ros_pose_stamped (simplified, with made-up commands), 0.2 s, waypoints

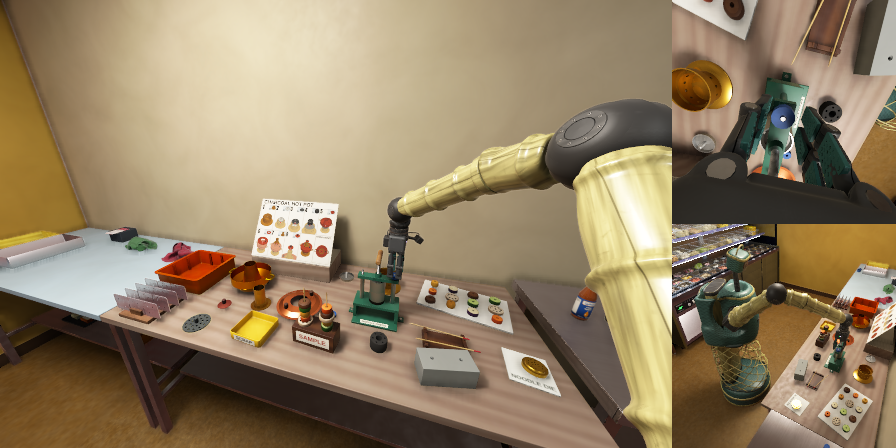R 852 -287 1021, 0 -1 -100, -90 44 -1, 41. Base. Camera 143 -8 1452, 94 -8 -32, -8 -100 0
pose: {position: {x: 0.8523, y: -0.2870, z: 1.0215}, orientation: {x: 0.529, y: -0.848, z: 0.005, w: 0.002}}
gripper: {position: 0.0414}
base: {forward: 0.0000, left: 0.0000, turn_left: 0.000}

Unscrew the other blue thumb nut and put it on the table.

pose: {position: {x: 0.8525, y: -0.2857, z: 1.0043}, orientation: {x: 0.530, y: -0.848, z: 0.005, w: 0.002}}
base: {forward: 0.0004, left: 0.0000, turn_left: 0.001}
